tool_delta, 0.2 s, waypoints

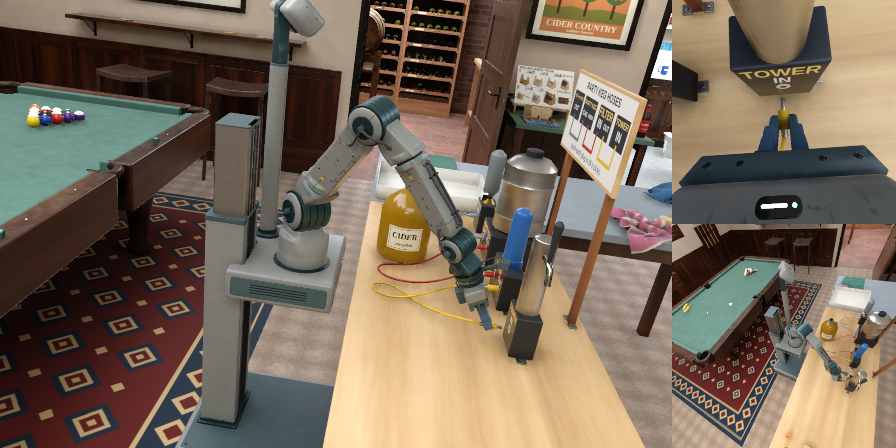R 458 739 1224, 49 87 -6, -12 0 -99, 15. Base. Camera 797, 4 39 92, 99 -11 0

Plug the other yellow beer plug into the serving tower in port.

R503501501500501500485 B500500500
